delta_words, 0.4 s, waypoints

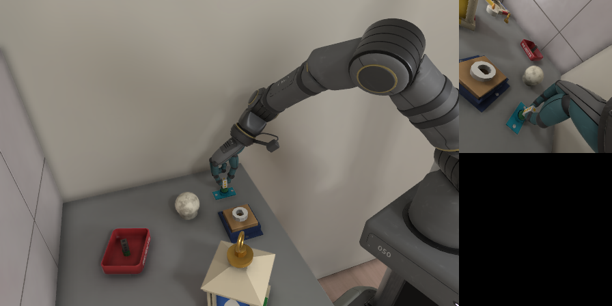R -17 534 637, 0 100 0, -95 0 -32, 1, tips 13 29 104, 13 49 106, 6 37 57. Base. Camera 580, 0 58 82, 100 1 0

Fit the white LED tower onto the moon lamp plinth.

R right 3 up 43 near 12 cw 21 tipleft 5 close 1t501508498i501492498m500500497 B500500500
